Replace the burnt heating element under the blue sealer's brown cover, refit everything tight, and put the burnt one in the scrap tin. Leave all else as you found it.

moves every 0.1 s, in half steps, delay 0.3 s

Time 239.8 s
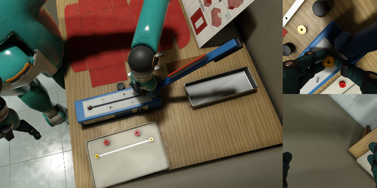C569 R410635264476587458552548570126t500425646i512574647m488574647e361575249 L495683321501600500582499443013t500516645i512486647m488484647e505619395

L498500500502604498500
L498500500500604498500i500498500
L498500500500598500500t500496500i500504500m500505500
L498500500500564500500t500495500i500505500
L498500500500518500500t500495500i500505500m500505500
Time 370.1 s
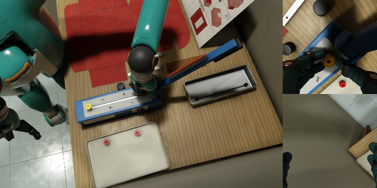C569 R410635264476587458552548570126t500425646i512574647m488574647e361575249 L494683321500600500584500445015t500517646i512485647m488484647e505616395

Li500508497
L500500500500508500500t500490496i500508497m500508497
L500498500500544500500
L498498498500582500500
L498500498500600498500
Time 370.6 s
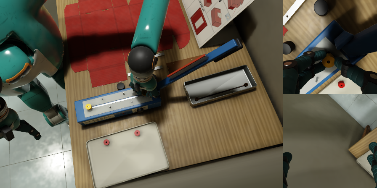C569 R410635264476587458552548570126t500425646i512574647m488574647e361575249 L494684321500600500583500444013t500515645i512486646m488485646e505616395

L498500498500604498500t500494498i500505499m500505499
L498498500500604500500
L496500500500596500500t500496499i500504499m500504499e500492498
L498500500500562498500t500498499i500502499m500501499
L500500500500520500500t500501500i500500499m500499500
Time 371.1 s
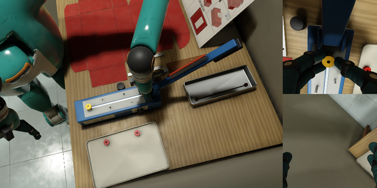C569 R410635264476587458552548570126t500425646i512574647m488574647e361575249 L494683321500600499519499402012t500515645i512486646m488486646e505616394

L500500500500464500500t500502500i500499500m500497500
L502500500500418500500t500502500i500498500m500497500
L502500500500398502500
L502500500500396502500
L502500502498396500500
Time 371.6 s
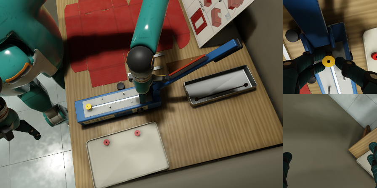C569 R410635264476587458552548570126t500425646i512574647m488574647e361575249 L494683321501600499512499401017t500518645i512484647m488484646e505615394

L502500502498402500500t500497500i500504500m500503500
L500498502500436502500t500496500i500505500m500504500
L500498500500482502500i500505500
L500500498500538500500t500498499i500501499m500501499
L498500498500582498500t500494497i500504497m500504498e500492496
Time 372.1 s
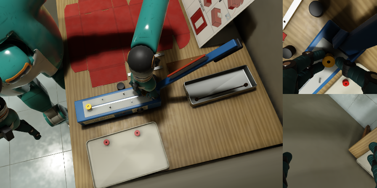C569 R410635264476587458552548570126t500425646i512574647m488574647e361575249 L494683321500600499582500443015t500517645i512485647m488484647e505616395

L498500498500600498500t500490496i500508497m500506498
L498500498500604498500i500508497m500506498
L498500500502604498500t500491497m500506498
L498500500502598498500t500494498i500506498m500505499
L498500500500564500500t500498499i500502499m500501499
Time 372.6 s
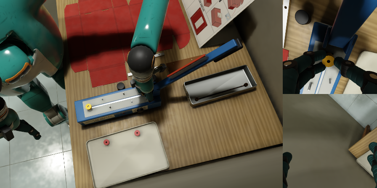C569 R410635264476587458552548570126t500425646i512574647m488574647e361575249 L494683321500600499529499404011t500515644i512486646m488486646e505615395

L498500500500518500500t500501500i500499500m500499500
L500500500500462500500t500502500i500498500m500498500
L502500500500418502500t500502500i500498500m500497500
L502500500498400502500m500498500
L502500502498396502500i500499500e500496502
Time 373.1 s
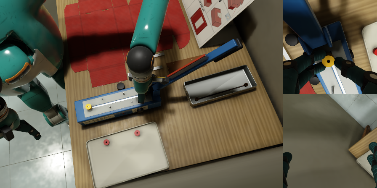C569 R410635264476587458552548570126t500425646i512574647m488574647e361575249 L494683321501600499494500400015t500516645i512485646m488485646e505615394

L502500502500396500500
L502500502500402500500t500497500i500504500m500503500
L502498500500438500500m500503501
L500500500500482500500t500501501i500505500m500503501
L498500500500536500500t500499500i500501500m500501500
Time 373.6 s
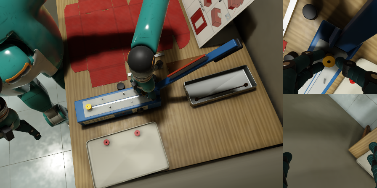C569 R410635264476587458552548570126t500425646i512574647m488574647e361575249 L494683321501600499577499436017t500517645i512484646m488483646e505616395

L498500498500580500500t500494498i500504498m500503498
L500500498500602500500t500490496i500506497m500505497
L498500498500604500500t500490496i500506497m500506498
L498500500502604498500i500507497
L498500500502598498500t500494498i500505499m500504499
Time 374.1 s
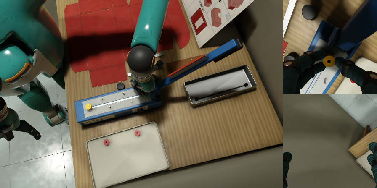C569 R410635264476587458552548570126t500425646i512574647m488574647e361575249 L494683321500600499555499417013t500516645i512486646m488486646e505616395

L498500500500564500500t500498499i500502499m500501499
L498500500500520500500t500501500i500499500m500499500
L500500500500462500500t500502500i500498500m500498500e500494500
L502500500498418500500t500502500i500497500m500497500
L502500500498400500500i500498500
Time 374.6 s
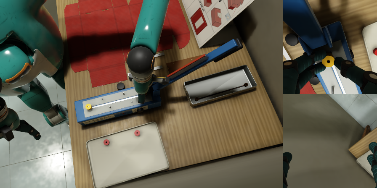C569 R410635264476587458552548570126t500425646i512574647m488574647e361575249 L494683321500600500482500402013t500515645i512486646m488486646e505616394

L500500502500396502500t500501500
L502500502500396502500
L502500502500402502500t500497501i500503501m500503501
L502500500500436500500t500496501i500504501
L500500500500482500500t500498500i500505500m500504500
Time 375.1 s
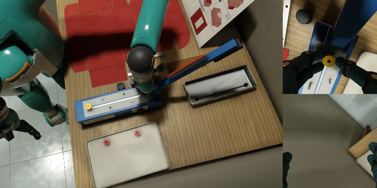C569 R410635264476587458552548570126t500425646i512574647m488574647e361575249 L494683321500600500557500418018t500518645i512483646m488483646e505616395

L498500500500538500500t500498499i500502499m500501499
L498500498500580500500t500494498i500504498m500504499
L498500498500600498500t500490496i500507497m500506498
L498500498500604498500t500488495i500508497m500507498e502490498
L498500500500606498500i500508497
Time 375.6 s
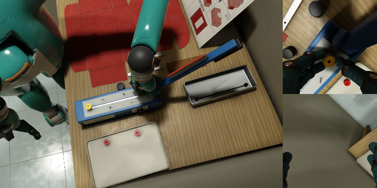C569 R410635264476587458552548570126t500425646i512574647m488574647e361575249 L494683321500600500570500429015t500517646i512485647m488485646e505616395

L498500500500598500500t500492497i500507498m500505498
L498498500500564500500t500498499i500502499m500502499
L498500500500518500500t500501500i500499500m500499500
L500500500500464500500t500503500i500498500m500498500
L502500500500418500500t500503500i500497500m500496500
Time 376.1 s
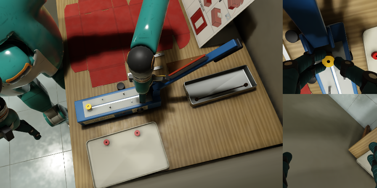C569 R410635264476587458552548570126t500425646i512574647m488574647e361575249 L494683321500600499486499401011t500515645i512486647m488486646e505615395

L502500500500400500500t500503500i500497500
L502500502500396502500
L502500502498394502500
L502500502500402500500t500496500i500505500m500503500
L502500500500438500500m500504500
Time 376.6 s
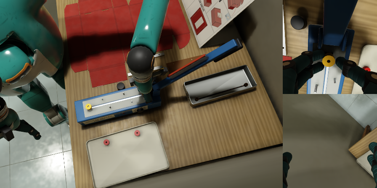C569 R410635264476587458552548570126t500425646i512574647m488574647e361575249 L494683321500600500549500413020t500519645i512482647m488482646e505616395

L500500500500474500500t500495500i500505500m500504500
L500500500t500499500i500501500m500499500
Lt500496498i500504498m500502499
Lt500492496i500507497m500506498
Lt500491496i500508497m500507498
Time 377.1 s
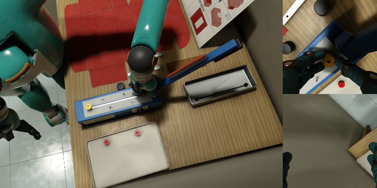C569 R410635264476587458552548570126t500425646i512574647m488574647e361575249 L494683321500600500584499446016t500517646i512485647m488484647e505616395

L500500500500508500500t500491497
L498500500500544500500e500492500
L498500498500582500500m500506498
L498500498500600500500t500491497m500506498
L498500500500602500500t500493497i500506498m500504498
L496498500500604498500
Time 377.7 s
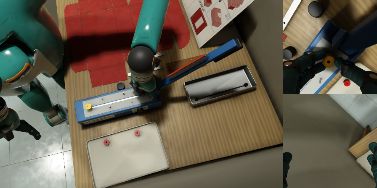C569 R410635264476587458552548570126t500425646i512574647m488574647e361575249 L494683321500600500563499422012t500515645i512486646m488486646e505615395

L496500500500598498500t500494498i500505498m500503499
L498500500500564498500t500498500i500502500m500501500
L498500500500520500500t500501500i500499500m500499500
L500500500500464502500t500502500i500498500m500498500
L502500500500418502500t500503499i500497499m500497500
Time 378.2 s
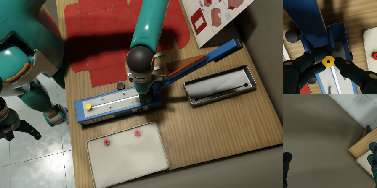C569 R410635264476587458552548570126t500425646i512574647m488574647e361575249 L494684321500600499484499401013t500515645i512486647m488486646e505615395

L502500500500398500500t500502500e500496500
L502500500500396500500i500499500m500498500
L502498502500396500500i500499500m500499500
L502502502500402502500t500497500i500503500m500503500
L502500500498436502500t500495500i500504500
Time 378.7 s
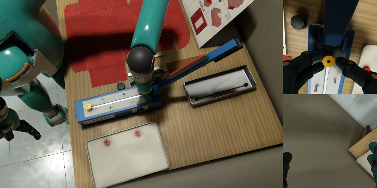C569 R410635264476587458552548570126t500425646i512574647m488574647e361575249 L494683321500600499540499408019t500518645i512483646m488483646e505615394

L500500500500480500500i500504500m500504500
L500500500500538498500t500499500i500499500m500499500
L498500498500582498500t500496498i500503499m500503499
L498500500500600500500t500492496i500506497m500506498
L498500500502604500500t500490496i500508497m500507498
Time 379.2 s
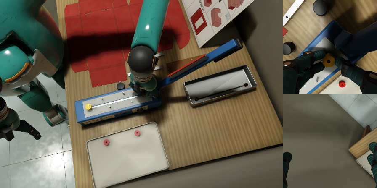C569 R410635264476587458552548570126t500425646i512574647m488574647e361575249 L494683321500600499576499435015t500517646i512484647m488484646e505616395

L498500500502604498500
L496498500500598498500t500493498i500505499m500504499
L498498500500564500500t500498499i500501499m500501499
L500500500500520500500t500501500i500499500m500499500
L500500500500462500500t500502500i500498500m500498500e500494500
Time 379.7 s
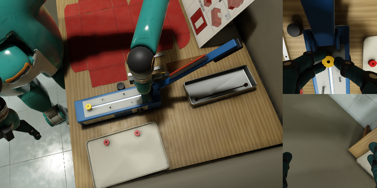C569 R410635264476587458552548570126t500425646i512574647m488574647e361575249 L494684321501600500501500400011t500515645i512486646m488486646e505616394

L500500500500418502500t500502500i500498500m500498500
L502500500500400502500
L502500502500396500500m500499500
L502500502498396500500
L502500502498402500500t500496500i500502501m500503501
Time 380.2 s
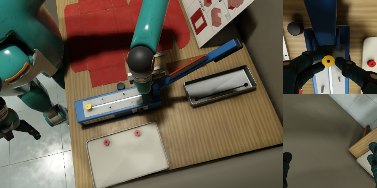C569 R410635264476587458552548570126t500425646i512574647m488574647e361575249 L494683321500600500522500402017t500517645i512483646m488484646e505615394

L502500500500436500500i500503501
L500500500500482500500t500501500m500504500
L498500500500538500500t500498499i500501499m500502499
L498500500500582500500t500494498i500504498m500505498
L500500498502600500500t500489496i500506497m500506497
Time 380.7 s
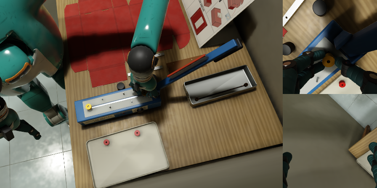C569 R410635264476587458552548570126t500425646i512574647m488574647e361575249 L495683321501600499583499444015t500516646i512484647m488484647e505616395

L498500498502604500500t500489496i500506498m500506498e502492496
L498500500500604498500t500493498i500504499m500504499
L498500500500598498500t500495498i500503499m500503499
L498500500500564500500t500499500i500501500m500501500
L498500500500520500500t500501500i500499500m500499500
